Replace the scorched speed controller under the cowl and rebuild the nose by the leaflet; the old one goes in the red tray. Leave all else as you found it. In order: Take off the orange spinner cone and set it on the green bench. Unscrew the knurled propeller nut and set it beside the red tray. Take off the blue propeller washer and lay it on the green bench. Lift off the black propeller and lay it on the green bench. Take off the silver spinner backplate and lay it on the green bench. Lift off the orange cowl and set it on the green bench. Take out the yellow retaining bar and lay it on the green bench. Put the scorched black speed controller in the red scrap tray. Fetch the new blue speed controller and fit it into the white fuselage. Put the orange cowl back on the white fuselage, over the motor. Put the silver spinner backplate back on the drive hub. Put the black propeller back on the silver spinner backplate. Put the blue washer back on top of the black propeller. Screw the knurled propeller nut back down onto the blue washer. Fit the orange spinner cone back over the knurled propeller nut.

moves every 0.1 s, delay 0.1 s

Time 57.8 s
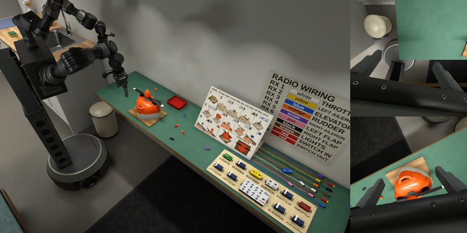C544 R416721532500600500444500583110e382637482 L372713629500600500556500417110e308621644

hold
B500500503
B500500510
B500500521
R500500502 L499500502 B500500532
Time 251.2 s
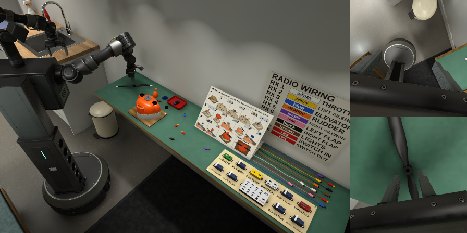C544 R414773630500600500504500400038e421663583 L281713634500600500600500508110e236621585

hold
hold
R501510501
R502520502500500500497
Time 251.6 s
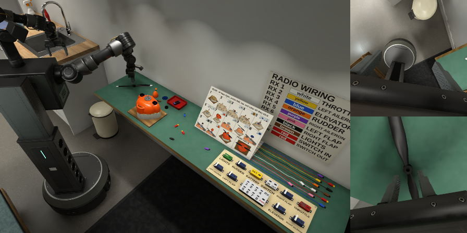C544 R414773630500600500504500400038e421663583 L280713634500600500600500508110e236621585

R501522501
R500517501
R500509500500499500497
hold
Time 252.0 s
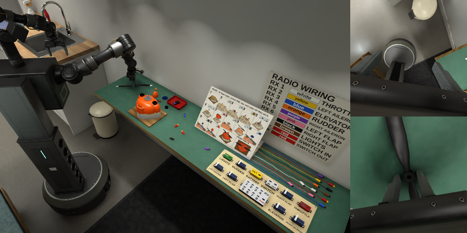C544 R414781631500600500504500400032e420667586 L281713634500600500600500508110e236621585

R499500499500500500497
hold
R500500500500500500497
hold
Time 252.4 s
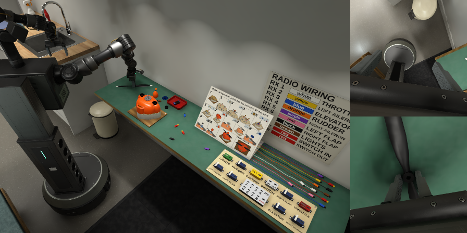C544 R414781631500600499505499400026e420668587 L281713634500600500600500508110e236621585

R500500500501500500497
hold
R500500500500500500497
R500496500
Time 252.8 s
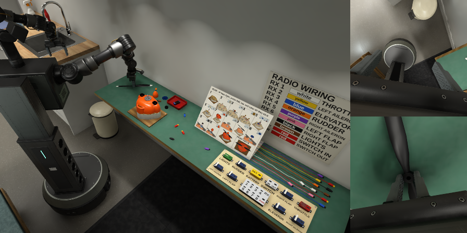C544 R414781631500600500505500400024e421668586 L281713634500600500600500508110e236621585

R500488499
R503479492500502500500
R509472481500504500500
R514469471500505500500
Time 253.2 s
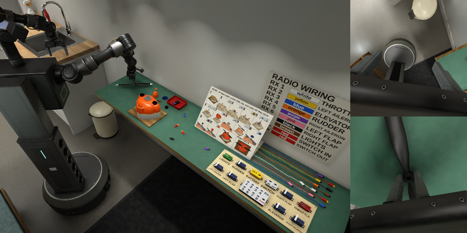C544 R415775629500600500503500400023e422665583 L280713634500600500600500508110e236621585

R517470465500505500500e523497451
R518472463500506500500
R518476464499506500500e513494456
R518477463499506500500e505484460
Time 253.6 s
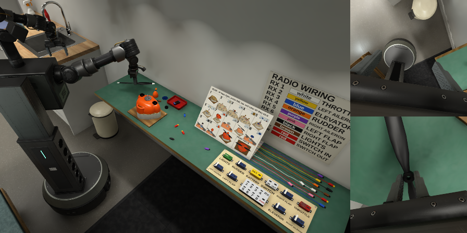C544 R422763614500600501495501400023e430663563 L281713634500600500600500508110e236621585

R519476461499507499500e501478460
R521473456499508499500e497472456
R524472451499508500500e492467454
R526472447499509500500e487466452
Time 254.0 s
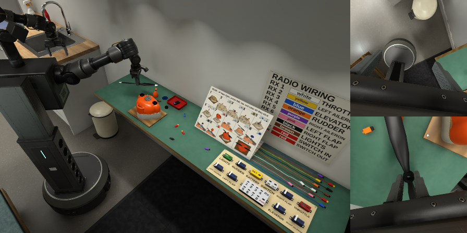C544 R432751595500600500484500401023e430651540 L280713634500600500600500508110e236621585

R526473447500509500500e484469453
R525475448500509500500
R526476448499509500500
R527479447499509500500
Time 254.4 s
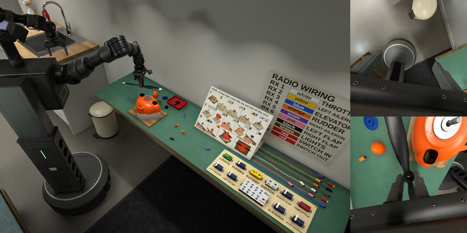C544 R442741572500600500471500404023e423640521 L280713634500600500600500508110e236621585

R526482448499509500500
R521490455500508500500
R517497465500506500500
R510506481
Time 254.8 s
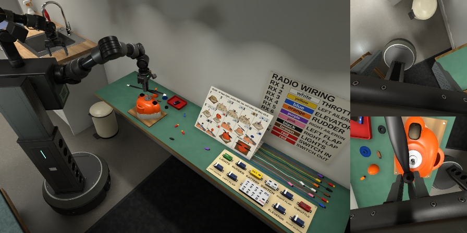C544 R450736554500600501461501408023e417636510 L281713634500600500600500508110e236621585

R504509493499501499500
R500507499
hold
hold
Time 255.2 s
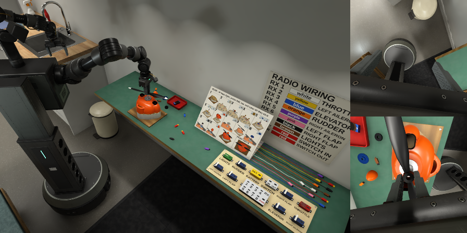C544 R452739551500600500459500409023e417638508 L281713634500600500600500508110e236621585

hold
R500500500
hold
hold
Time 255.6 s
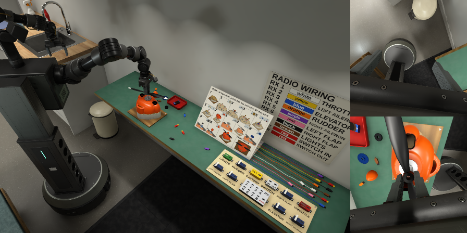C544 R452739551500600500459500409023e417638508 L281713634500600500600500508110e236621585

R500500500
hold
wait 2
R500502500500500501496
R500504499
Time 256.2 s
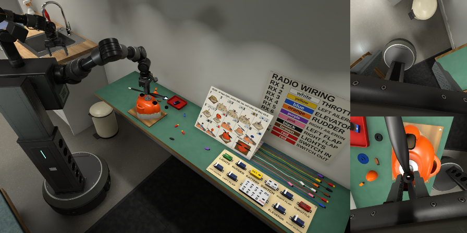C544 R452739551500600500459500409023e418638508 L281713634500600500600500508110e236621585

R499505499
R499504500
hold
hold
